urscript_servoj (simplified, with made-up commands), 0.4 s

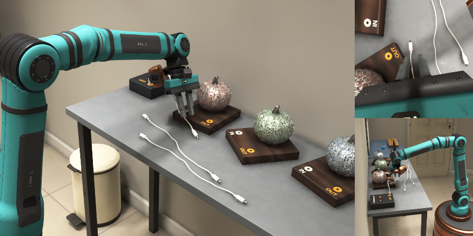R joints -2 6 99 -23 83 -68, 685 -68 923, -11 -40 -91, -96 28 0, 22. Camera -341 -902 1624, 67 57 -48, 66 -75 3
servoj([-0.0314, 0.1009, 1.7302, -0.4084, 1.4552, -1.1802])
rq_move(205)

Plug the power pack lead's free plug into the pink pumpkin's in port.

servoj([0.0713, 0.1078, 1.7835, -0.2889, 1.3432, -1.1936])
